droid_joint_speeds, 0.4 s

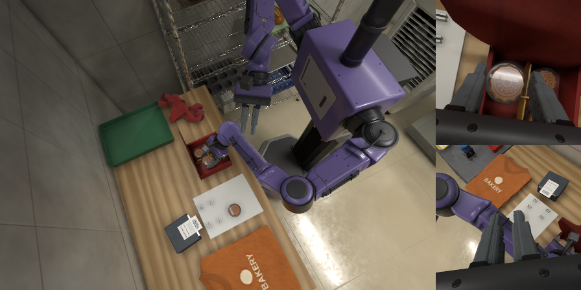R joints 148 17 69 99 127 45 -4, 436 137 513, 32 65 -69, 89 -45 -1, 16. L joints 86 23 75 97 22 88 69, 578 52 135, 56 10 -82, 18 -98 0, 54. Torso joints 828. Base. Camera 555 399 1083, -4 -39 -92, -96 27 -7

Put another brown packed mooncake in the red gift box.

[0.00, 0.01, 0.00, 0.01, 0.00, 0.00, 0.00, 0.83, -0.02, -0.05, -0.01, -0.06, -0.01, -0.03, 0.01, 0.45, 0.000, 0.000, 0.000, 0.000]
